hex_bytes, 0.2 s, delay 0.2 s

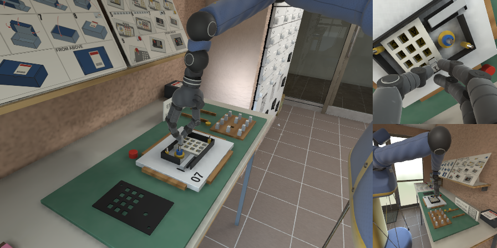R 5 434 762, -14 99 -4, -89 -14 -43, 2, tips 0 -14 177, 15 13 179, -15 9 177. Base. Camera 522, 3 46 89, 100 -6 0

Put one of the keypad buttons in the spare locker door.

8097F285D800800800FFF800800800800800800800800800800800800
